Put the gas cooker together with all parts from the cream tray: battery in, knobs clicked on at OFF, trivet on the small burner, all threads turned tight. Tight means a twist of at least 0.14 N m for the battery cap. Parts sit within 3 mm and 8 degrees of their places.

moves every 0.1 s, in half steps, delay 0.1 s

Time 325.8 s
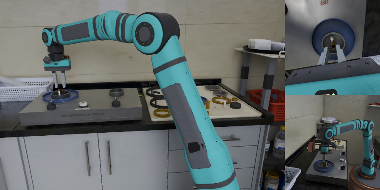C517 R400566507500600500401500488025

R629486545500480500500
R645492552500478500540
R653498556500476500540
R655502556502476500540
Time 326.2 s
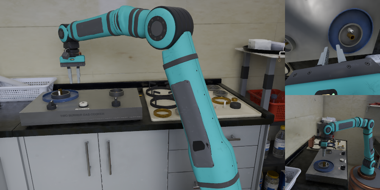C517 R421564515500600500403500477040

R657504556502474500540
R657504556502474500500
R657506556500474498500
R655506556500476498500
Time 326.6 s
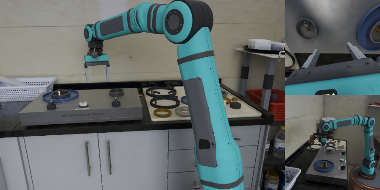C517 R448565525499600500407499463091

R655508556502476498500
R655510556502476500500
R657510556502476500500
R655510558500476500500
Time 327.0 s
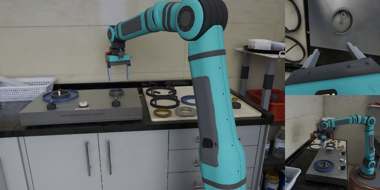C517 R474567535499600500414499450091

R655510558500476498500
R655510558502476498500
R657512556502476498500
R657512556502474500500
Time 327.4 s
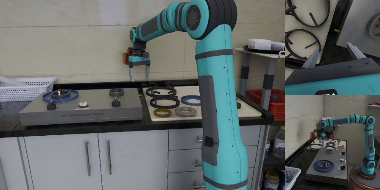C517 R501569545499600500422500438091

R655514556500474500500
R655514558500476498500
R655514558500476498500
R655516558502476498500
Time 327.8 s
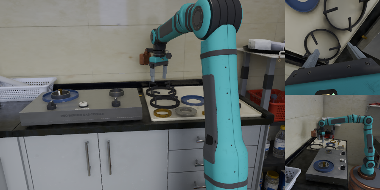C517 R527572555499600500432499427091

R655516558502476498500
R655516558502476498500
R655518556500476498500
R653520558500476498500
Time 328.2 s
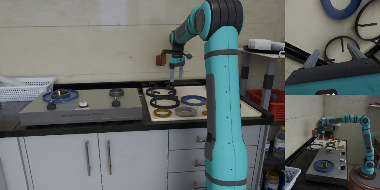C517 R554575565499600500443500418091

R653520558500476498500
R653520558502474500500
R653522556502474500500
R649522554502476498500
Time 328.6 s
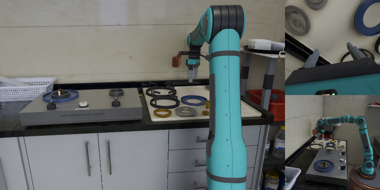C517 R580579575499600500456500410091

R637524551500478498500
R616524544500482498500
R588522531500486498500
R557520521
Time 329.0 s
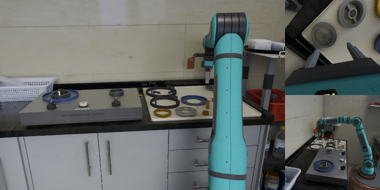C517 R601583583499600500467500406091

R529512511
R512504503500498498500
hold
hold
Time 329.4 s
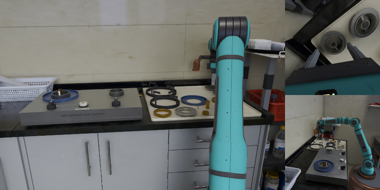C517 R608586586500600500471500404091

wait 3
R496498498
R494498498
hold
hold
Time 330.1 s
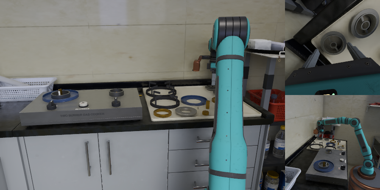C517 R608586586500600500471500404091

hold
R498508494
R498518492
R500526492
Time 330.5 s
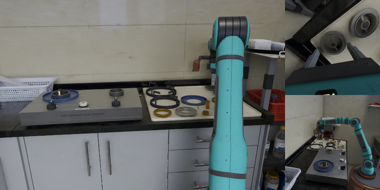C517 R608588585500600500471500404091

R500528494
R500522496
R498512498
hold
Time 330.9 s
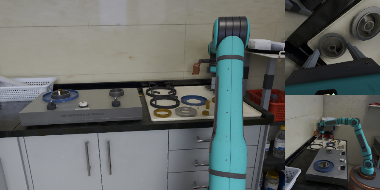C517 R608592585500600500471500404091

R498498498
R498498498502500500475
hold
hold
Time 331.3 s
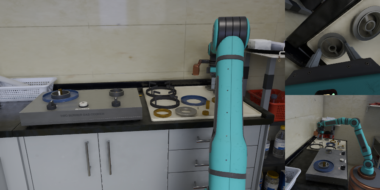C517 R608592585500600500471500404075

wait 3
R498476496
R490452495
R465422486
R435404473
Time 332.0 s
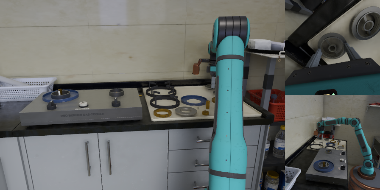C517 R607588584500600500471500404075

R400406461
R377414452
R365430447
R359440445498498502500
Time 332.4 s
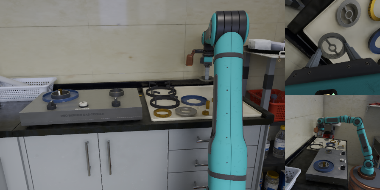C517 R594574579501600501471501404075

R355450444
R351456444
R351460444
R351464442
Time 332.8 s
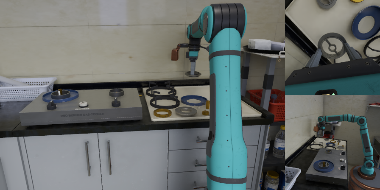C517 R566565569500600500472500404075

R351470442
R349472442
R349476442
R349476442
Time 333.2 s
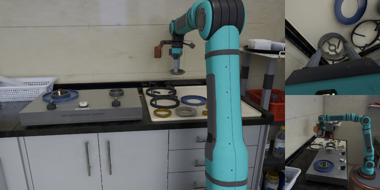C517 R541560559500600500472500404075

R349478442
R349480442500498500500
R349482442
R349486442
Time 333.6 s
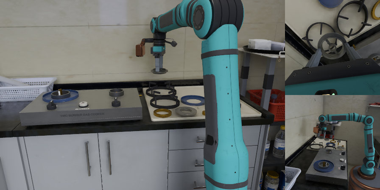C517 R515556550501600500472500404075

R349488442
R349490442
R349490442
R349492442
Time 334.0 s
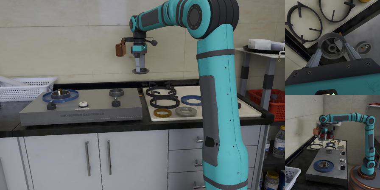C517 R489555540501600500473501404075

R349492444
R349494444
R349496442
R349500442500498502500
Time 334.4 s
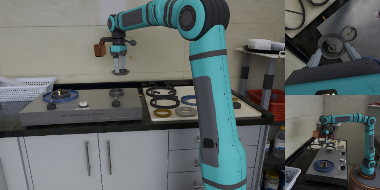C517 R463554530501600500473501404075

R349502442
R349504444
R349508444
R349510444
